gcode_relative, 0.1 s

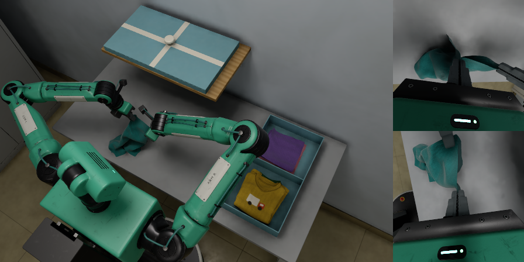R 446 124 182, 16 50 -85, 99 -4 16, 2. L 449 241 185, 16 -23 -96, -2 -97 23, 2. Base. Camera -51 -509 1452, 39 32 -86, 52 -85 -8

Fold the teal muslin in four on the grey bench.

T1 G91 G1 X2.4 Y-4.3 Z-7.2 A0.0 B0.0 C0.0 S0.2
T2 G91 G1 X3.4 Y-5.0 Z-6.8 A0.0 B0.0 C0.0 S0.0
